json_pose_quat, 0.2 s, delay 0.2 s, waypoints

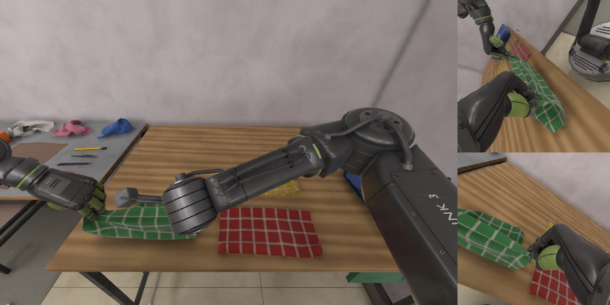R 391 98 905, 5 14 -99, 100 -1 5, 0, tips 15 48 123, 23 53 126, 3 48 126, -12 47 122, -28 49 109. L 387 348 904, 21 -4 -98, 18 98 0, 0, tips 12 -46 123, 22 -48 125, 5 -53 128, -13 -47 122, -28 -49 109. Base. Head 0 36. Camera 124 3 1295, 80 0 -60, 0 -100 0
{"right": {"position": [0.391, 0.098, 0.905], "rotation": [0.033, -0.707, -0.704, -0.069], "gripper": 0.000, "thumb": [0.015, 0.048, 0.123], "index": [0.023, 0.053, 0.126], "middle": [0.003, 0.048, 0.126], "ring": [-0.012, 0.047, 0.122], "little": [-0.028, 0.049, 0.109]}, "left": {"position": [0.387, 0.348, 0.904], "rotation": [0.107, 0.088, 0.990, -0.011], "gripper": 0.000, "thumb": [0.012, -0.046, 0.123], "index": [0.022, -0.048, 0.125], "middle": [0.005, -0.053, 0.128], "ring": [-0.013, -0.047, 0.122], "little": [-0.028, -0.049, 0.109]}, "base": [0.000, 0.000, 0.000], "head": [0.000, 0.628]}

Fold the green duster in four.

{"right": {"position": [0.391, 0.098, 0.904], "rotation": [0.035, -0.706, -0.704, -0.071], "thumb": [0.021, 0.081, 0.100], "index": [0.019, 0.026, 0.112], "middle": [0.005, 0.035, 0.119]}, "left": {"position": [0.388, 0.349, 0.904], "rotation": [0.103, 0.090, 0.991, -0.010], "thumb": [0.020, -0.083, 0.100], "index": [0.018, -0.027, 0.113], "middle": [0.005, -0.036, 0.118], "little": [-0.028, -0.048, 0.109]}, "head": [0.000, 0.630]}
